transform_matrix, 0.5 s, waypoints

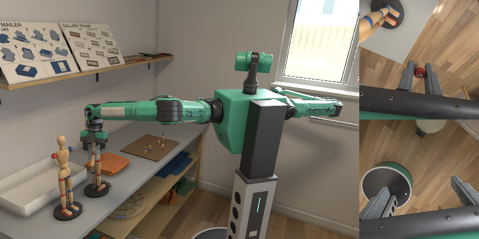R 419 -457 280, 0 0 -100, 0 -100 0, 110. L -7 797 323, -20 9 -98, -41 -91 0, 18. Base. Camera -1159 783 927, 89 -30 -34, -30 -95 6
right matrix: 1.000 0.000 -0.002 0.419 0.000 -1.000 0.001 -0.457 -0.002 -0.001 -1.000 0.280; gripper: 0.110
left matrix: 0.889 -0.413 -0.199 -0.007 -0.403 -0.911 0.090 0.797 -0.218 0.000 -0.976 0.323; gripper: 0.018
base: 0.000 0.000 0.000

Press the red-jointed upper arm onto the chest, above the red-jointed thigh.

right matrix: 1.000 0.000 -0.003 0.419 0.000 -1.000 0.000 -0.457 -0.003 0.000 -1.000 0.280
left matrix: 0.944 -0.322 0.070 0.008 -0.321 -0.947 -0.021 0.905 0.073 -0.003 -0.997 0.387; gripper: 0.000
